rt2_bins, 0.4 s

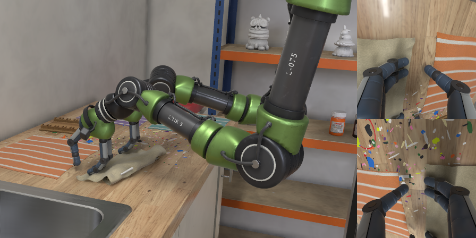R 582 -77 933, 29 0 -96, -96 -1 -29, 28, tips 0 -23 145, 12 22 147, -12 22 146. L 585 90 933, 30 0 -96, 96 1 30, 28, tips 0 23 146, 12 -22 147, -12 -22 147. Base. Camera 86 950 1330, 28 -92 -27, -95 -30 5

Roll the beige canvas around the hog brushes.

0 126 128 140 128 137 128 197 128 128 128 128 128 128 128 128 128 126 127 140 128 137 128 196 128 128 128 128 129 128 128 128 128 128 128 128
